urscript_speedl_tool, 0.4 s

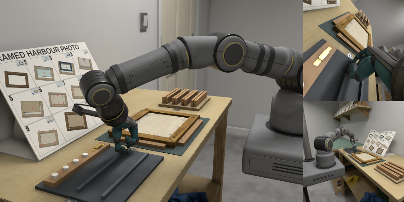R -67 334 709, 0 100 0, 57 1 82, 4, tips 15 27 91, 15 52 91, 5 36 62. Base. Camera 352, 0 27 96, 100 0 0

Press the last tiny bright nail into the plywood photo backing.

speedl(in_tool([0.000, 0.000, 0.004, 0.00, 0.00, 0.00]), a=5)
rq_move(246)
set_thumb([0.000, 0.006, 0.000])
set_index([0.000, -0.006, 0.000])
set_middle([0.000, 0.000, 0.000])
set_base([0.000, 0.000, 0.000])
